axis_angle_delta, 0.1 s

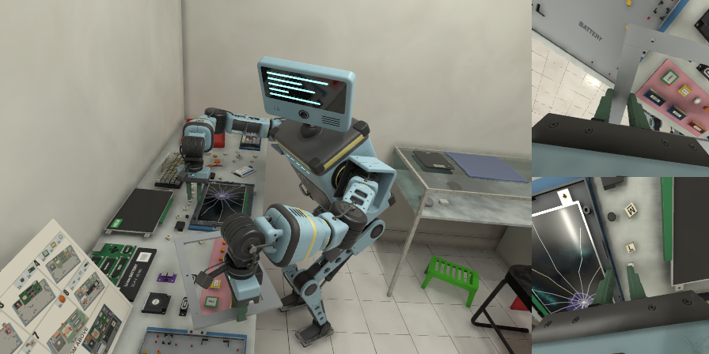R 571 -89 41, 0 0 -100, 88 -47 0, 23. L 636 508 113, -1 1 -100, -9 -100 -1, 26. Base. Camera 862 983 742, -42 -77 -48, -89 44 9

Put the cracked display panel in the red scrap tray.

right position: -4.4 1.8 0.4; rotation: -0.36 0.93 -0.13 0.2
left position: 0.0 0.0 0.0; rotation: -0.99 0.10 -0.01 0.1; gripper: 0.0
base: 0.0 0.0 0.0
